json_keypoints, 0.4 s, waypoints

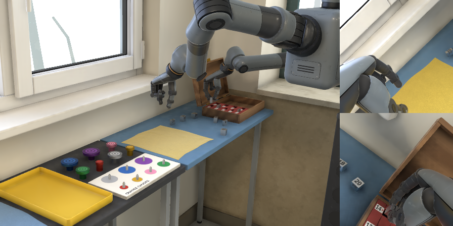R 603 -129 86, -7 4 -100, 99 15 -6, 8, tips 16 34 123, 25 59 125, 6 59 124, -13 42 57. L 520 291 159, 1 0 -100, -100 0 -1, 19, tips 16 -22 124, 26 -71 125, 6 -44 75, -13 -40 67. Base. Camera -543 1459 618, 63 -71 -30, -74 -67 3
{"right": {"points": [611.2, -133.7, 206.1, 589.2, -130.8, 87.3, 617.0, -126.5, 85.6], "thumb": [16.1, 34.3, 123.1], "index": [24.6, 58.8, 124.8], "middle": [5.6, 59.2, 124.1], "ring": [-13.5, 42.2, 57.0]}, "left": {"points": [518.3, 290.8, 279.1, 500.6, 291.4, 158.9, 539.1, 291.3, 159.4], "thumb": [16.3, -22.2, 123.6], "index": [25.7, -70.5, 125.0], "middle": [5.6, -43.8, 74.8], "ring": [-13.1, -40.3, 66.9]}, "base": [0.0, 0.0, 0.000]}

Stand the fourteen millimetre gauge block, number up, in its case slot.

{"right": {"points": [616.3, -138.9, 193.9, 598.3, -135.4, 74.9, 618.0, -132.4, 73.7], "thumb": [19.4, 58.4, 113.8], "index": [23.6, 45.0, 119.7], "middle": [5.6, 47.9, 118.9], "ring": [-13.3, 41.4, 57.7]}, "left": {"points": [517.7, 291.0, 279.3, 500.2, 291.6, 159.0, 538.4, 291.5, 159.5], "thumb": [16.4, -22.0, 123.6], "index": [25.6, -70.6, 124.9], "middle": [5.6, -44.0, 74.5], "ring": [-13.2, -39.8, 66.7]}}
